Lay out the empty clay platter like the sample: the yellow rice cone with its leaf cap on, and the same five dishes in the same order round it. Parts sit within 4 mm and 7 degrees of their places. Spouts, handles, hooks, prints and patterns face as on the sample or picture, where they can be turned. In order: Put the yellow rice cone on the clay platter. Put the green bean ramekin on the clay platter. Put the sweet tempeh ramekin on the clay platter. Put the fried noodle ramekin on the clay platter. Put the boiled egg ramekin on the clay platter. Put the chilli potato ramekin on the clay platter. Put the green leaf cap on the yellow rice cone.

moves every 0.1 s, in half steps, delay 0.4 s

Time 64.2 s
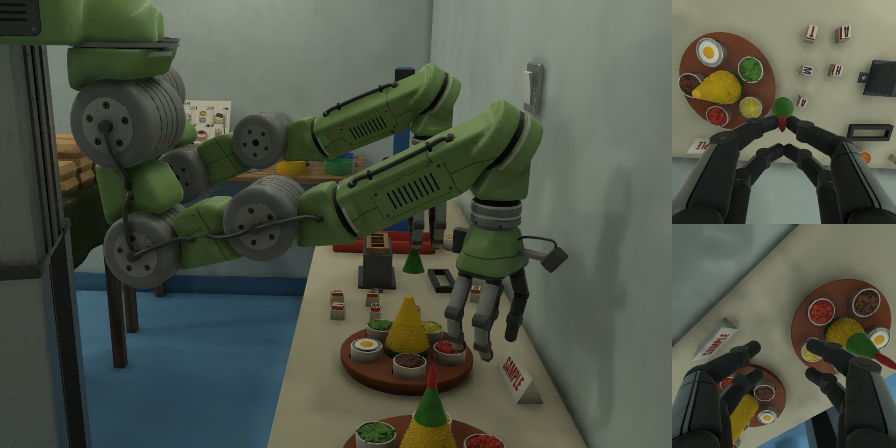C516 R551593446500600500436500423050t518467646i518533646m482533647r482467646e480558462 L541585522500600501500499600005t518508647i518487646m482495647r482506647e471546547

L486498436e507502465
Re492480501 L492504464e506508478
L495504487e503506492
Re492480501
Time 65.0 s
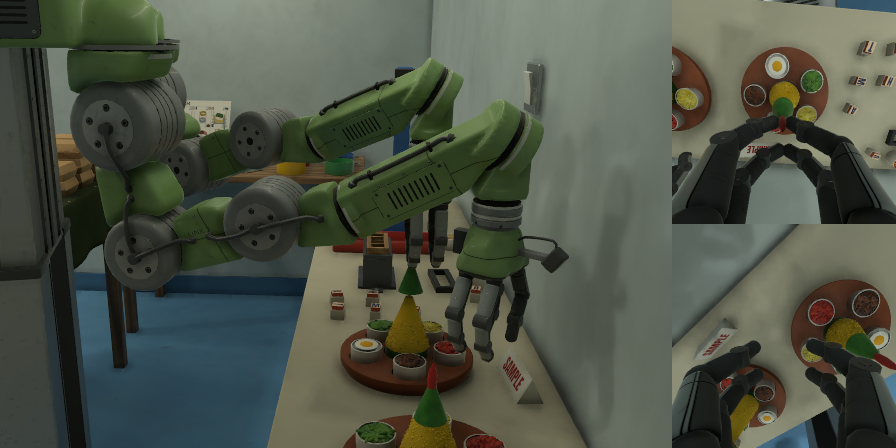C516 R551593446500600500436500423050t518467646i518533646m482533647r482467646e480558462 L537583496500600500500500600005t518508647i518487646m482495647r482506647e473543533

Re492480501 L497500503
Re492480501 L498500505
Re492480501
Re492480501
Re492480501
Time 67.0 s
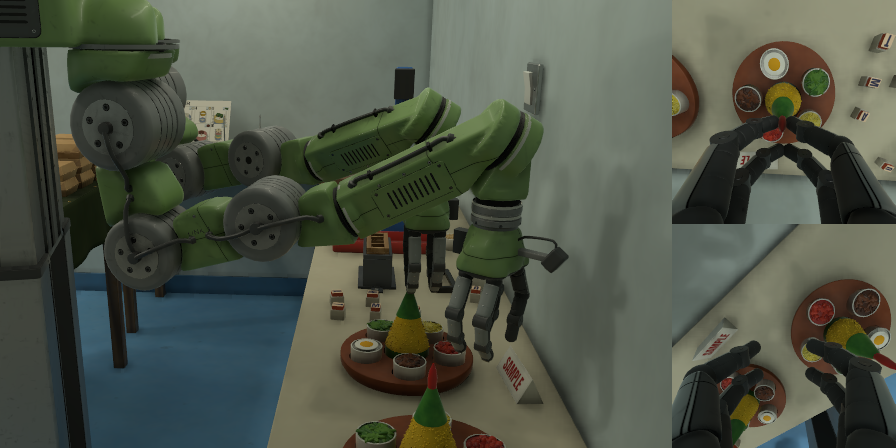C516 R551593446500600500436500423050t518467646i518533646m482533647r482467646e480558462 L537594497500600500500500600005t518508647i518487646m482495647r482506647e472551534

Lt500496498i500506498m500508497r500493497
L496498502t500498499i500502499m500503499r500497499
L496496502t500501500i500499500m500499500r500501500
L499494503i500499500m500499500r500501500
L499494503t500502500i500499500m500498500r500502500
L496492502t500502500i500498500m500498500r500502500
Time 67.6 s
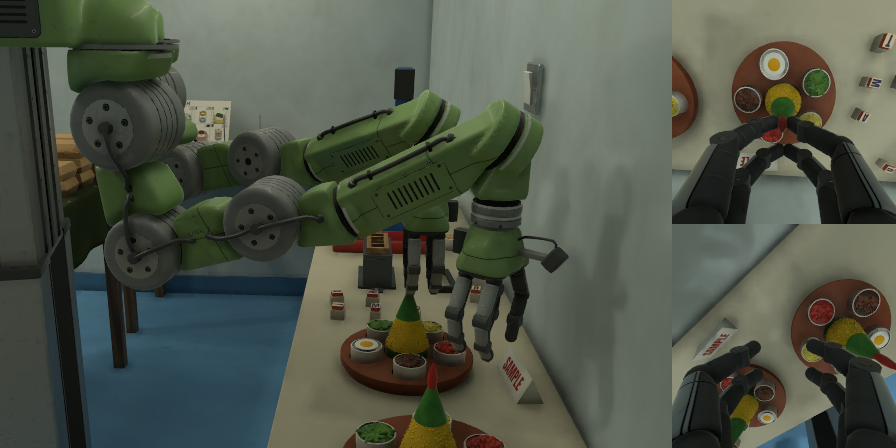C516 R551593446500600500436500423050t518467646i518533646m482533647r482467646e480558462 L537595497500600500500500600006t518509647i518487647m482494647r482506647e472552534

L496484502t500505500i500495500m500493500r500507500
L497468503t500508500i500492500m500489500r500511500
L496436510i500495500
L491416521i500499500m500494500
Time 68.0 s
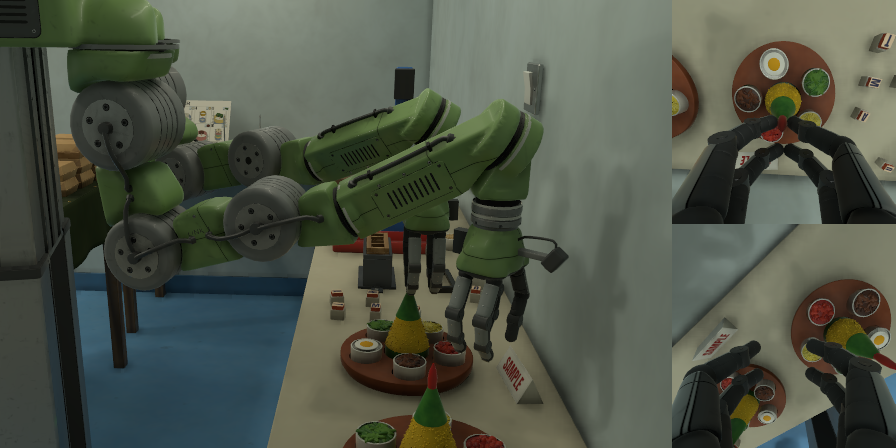C516 R551593446500600500436500423050t518467646i518533646m482533647r482467646e480558462 L537594497500600500500500600010t518511647i518485647m482492647r482508647e472551534

L480446552i500502500
L471496581
L467538596
L466550601
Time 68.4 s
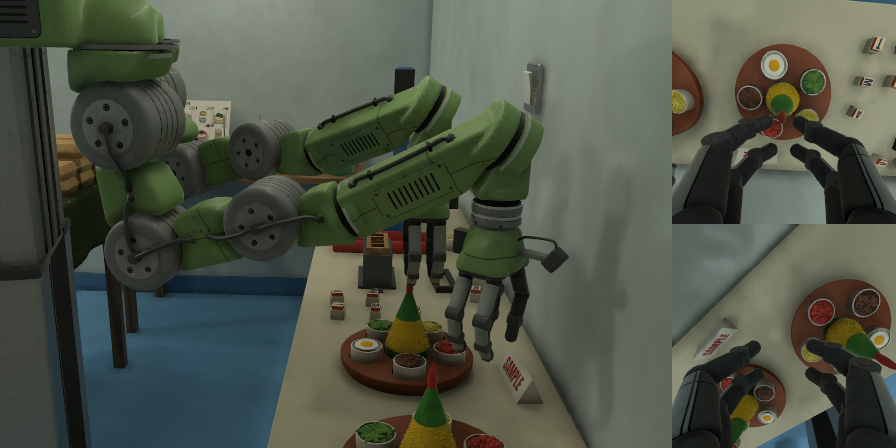C516 R551593446500600500436500423050t518467646i518533646m482533647r482467646e480558462 L536585498500600500500500600024t518519647i518478647m482483647r482518647e471543535

L466558599
L467558596
L469554591
L472548583
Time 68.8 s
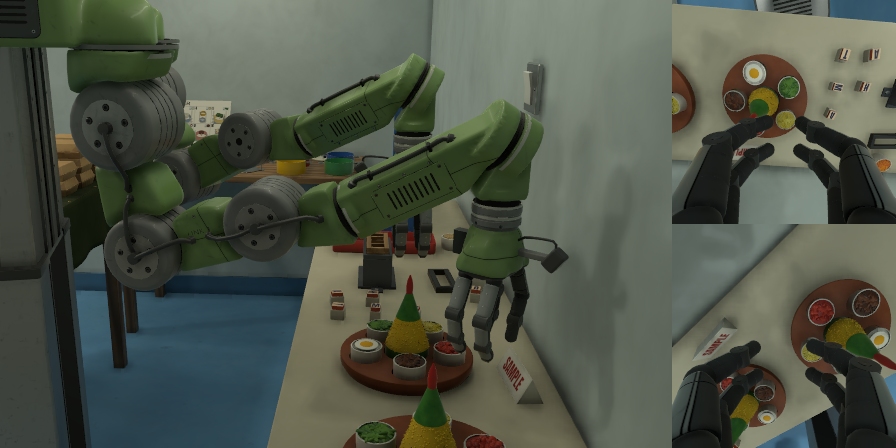C516 R551593446500600500436500423050t518467646i518533646m482533647r482467646e480558462 L531585514501600500500500600023t518519647i518480647m482481647r482519647e463549546

L478536561
L486524538
L492510518
hold
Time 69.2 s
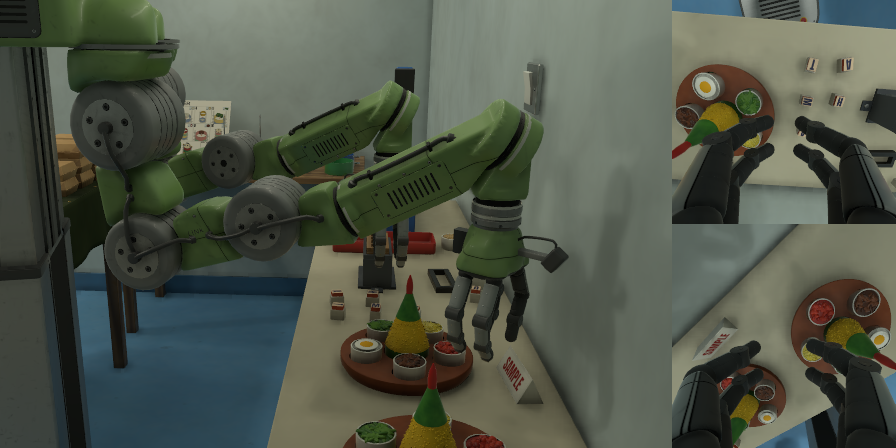C516 R551593446500600500436500423050t518467646i518533646m482533647r482467646e480558462 L525596533501600499500501600023t518519647i518481647m482481647r482520647e454559556

hold
hold
hold
hold
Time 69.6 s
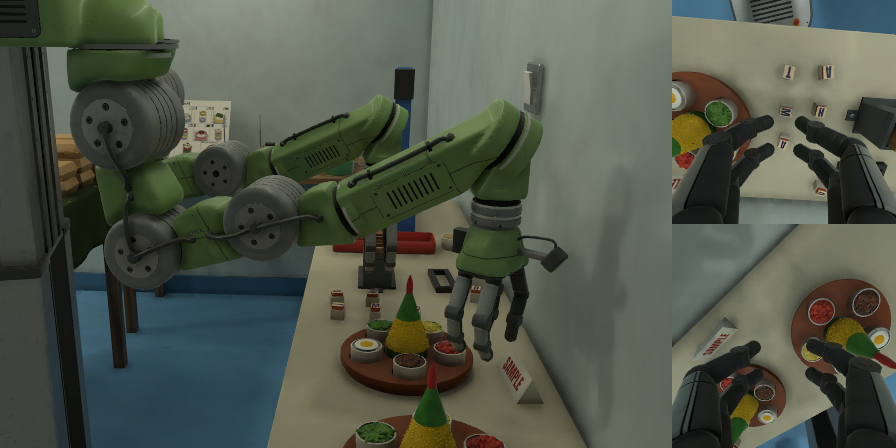C516 R551593446500600500436500423050t518467646i518533646m482533647r482467646e480558462 L523600540500600500500500600023t518519647i518481647m482481647r482520647e451562558

hold
hold
hold
hold
